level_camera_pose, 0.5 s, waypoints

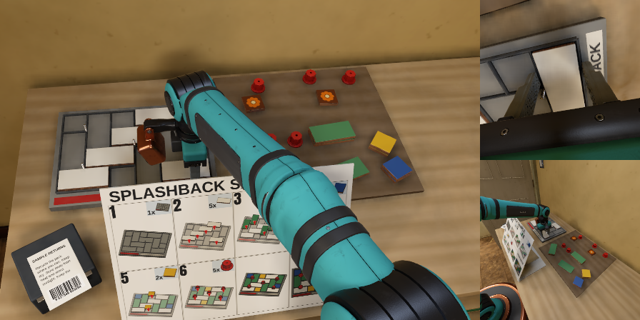R -51 848 598, 0 100 0, 15 0 -99, 57. Base. Camera 884, 5 81 59, 100 -6 0
R487712399500600500515500401057 B500500500

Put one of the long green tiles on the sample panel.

R501698400500600500520500402057
